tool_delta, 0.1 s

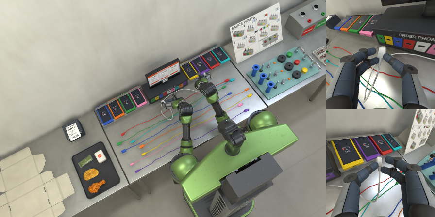R 122 1688 1048, 25 49 83, 92 -39 -5, 9, tips 0 -14 146, 12 18 146, -12 6 142. L -154 1757 887, -80 51 33, 54 35 76, 11, tips 0 14 146, 12 -18 147, -12 -10 144. Base. Camera 2608, -9 90 43, 100 10 0

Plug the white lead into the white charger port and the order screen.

R503498496503501498491t500513495i500500500m500473480 L502543472482507512489t500486495i500500500m500529481 B500500500
